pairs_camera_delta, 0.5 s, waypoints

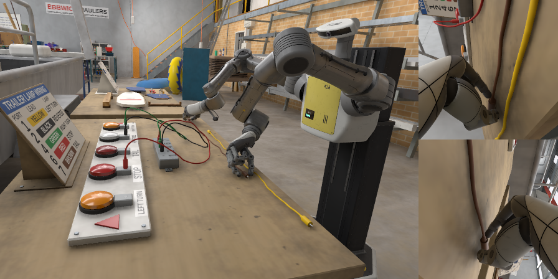R -118 -120 1634, -28 33 90, -95 3 -31, 14, tips 15 29 134, 16 72 135, 7 47 80, -11 44 71. L 115 108 914, 20 79 -57, 95 -3 30, 13, tips 15 -30 134, 16 -71 135, 7 -47 80, -11 -43 71. Base. Camera 370, 5 -96 -29

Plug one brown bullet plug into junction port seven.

R: position x=+0 y=+1 z=+0 rotation rx=-0.1 ry=+0.0 rz=-0.2 grip=-14 thumb thumb_x=+1 thumb_y=+7 thumb_z=+0 index index_x=+1 index_y=-8 index_z=+0 middle middle_x=+0 middle_y=+0 middle_z=-1 ring ring_x=+0 ring_y=+0 ring_z=+0 | L: position x=-1 y=+1 z=+0 grip=-13 thumb thumb_x=+1 thumb_y=-6 thumb_z=+0 index index_x=+1 index_y=+6 index_z=+0 middle middle_x=+0 middle_y=+0 middle_z=+0 ring ring_x=+0 ring_y=+0 ring_z=+0 | base forward=+0 left=+0 turn_left=+0.0
